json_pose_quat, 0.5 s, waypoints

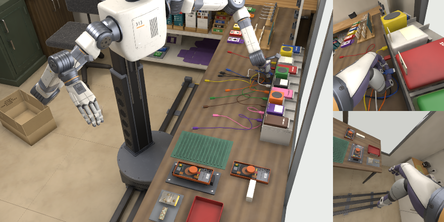R 359 -479 372, 0 0 -100, 100 0 0, 96, tips 15 -12 123, 21 106 124, 4 106 125, -13 107 122, -28 104 102. L 452 600 26, 28 19 -94, 53 -85 -2, 3, tips 16 -34 106, 18 -59 109, 7 -45 63, -10 -43 56, -22 -42 51. Base. Camera 1319 -883 1237, -58 47 -66, 67 74 -6
{"right": {"position": [0.359, -0.479, 0.372], "rotation": [0.000, 0.707, 0.707, 0.001], "gripper": 0.096, "thumb": [0.015, -0.012, 0.123], "index": [0.021, 0.106, 0.124], "middle": [0.004, 0.106, 0.125], "ring": [-0.013, 0.107, 0.122], "little": [-0.028, 0.104, 0.102]}, "left": {"position": [0.452, 0.600, 0.026], "rotation": [0.056, -0.947, -0.271, -0.163], "gripper": 0.003, "thumb": [0.016, -0.034, 0.106], "index": [0.018, -0.059, 0.109], "middle": [0.007, -0.045, 0.063], "ring": [-0.010, -0.043, 0.056], "little": [-0.022, -0.042, 0.051]}, "base": [0.000, 0.000, 0.000]}

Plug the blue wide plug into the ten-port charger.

{"right": {"position": [0.360, -0.480, 0.371]}, "left": {"position": [0.459, 0.603, 0.026], "rotation": [0.054, -0.945, -0.279, -0.162], "gripper": 0.000, "thumb": [0.020, -0.054, 0.094], "index": [0.023, -0.038, 0.094], "middle": [0.007, -0.045, 0.064], "ring": [-0.010, -0.043, 0.055], "little": [-0.021, -0.042, 0.052]}}
